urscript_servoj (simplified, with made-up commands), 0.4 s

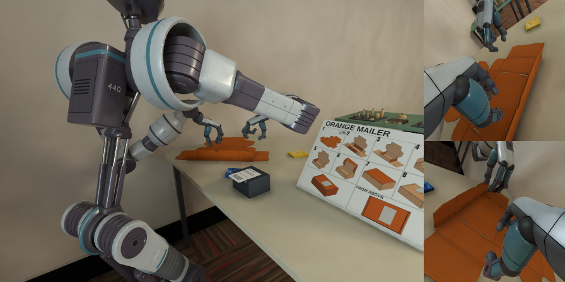R joints 81 34 -59 68 107 -86 -86, 756 -145 93, -5 14 -99, -37 92 15, 34, tips 24 21 139, 23 96 141, 8 54 93. L joints 40 23 -33 127 18 -87 19, 592 31 109, 8 1 -100, -89 44 -7, 30, tips 21 -32 153, 30 -84 154, 6 -81 154. Torso joints 484. Base. Camera -433 -581 481, 82 50 -29, 50 -86 -9
right: servoj([1.4074, 0.5852, -1.0295, 1.1907, 1.8675, -1.5044, -1.5050])
right: rq_move(183)
right: set_thumb([0.024, 0.021, 0.139])
right: set_index([0.023, 0.096, 0.141])
right: set_middle([0.008, 0.054, 0.093])
left: servoj([0.7064, 0.4021, -0.5800, 2.2196, 0.3143, -1.5258, 0.3234])
left: rq_move(190)
left: set_thumb([0.021, -0.032, 0.153])
left: set_index([0.030, -0.084, 0.154])
left: set_middle([0.006, -0.081, 0.154])
set_torso([0.484])
set_base([0.000, 0.000, 0.0000])

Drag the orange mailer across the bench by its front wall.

right: servoj([1.4795, 0.4344, -1.1325, 0.9365, 1.8383, -1.7452, -1.8912])
right: set_thumb([0.024, 0.021, 0.138])
right: set_index([0.023, 0.095, 0.140])
left: servoj([0.7966, 0.5211, -0.6004, 1.9721, 0.8305, -1.3112, -0.1966])
left: rq_move(126)
left: set_thumb([0.021, -0.016, 0.153])
left: set_index([0.030, -0.100, 0.154])
left: set_middle([0.006, -0.099, 0.154])
set_base([0.000, 0.000, -0.0002])
